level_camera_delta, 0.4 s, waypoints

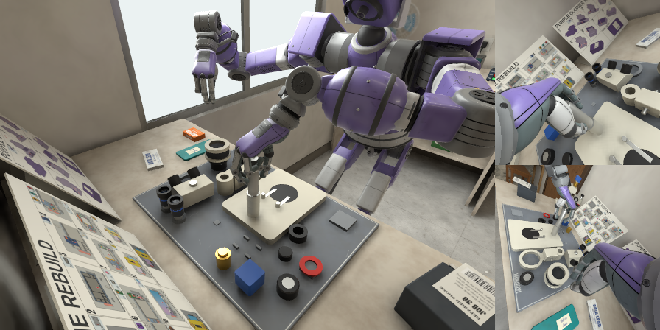R -117 296 820, 0 100 0, -10 0 -99, 4, tips 15 37 125, 24 56 125, 6 57 125, -10 40 66. L 10 366 511, 0 100 0, 94 0 35, 30, tips 15 -24 125, 24 -69 125, 6 -69 125, -10 -40 65. Base. Camera 514, -1 55 83, 100 1 0

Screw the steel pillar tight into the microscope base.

R501500501500500500501t500500499i500500500m500500500r500500500 L499501500500397500490t500494500i500504501m500504501r500500500 B500500500
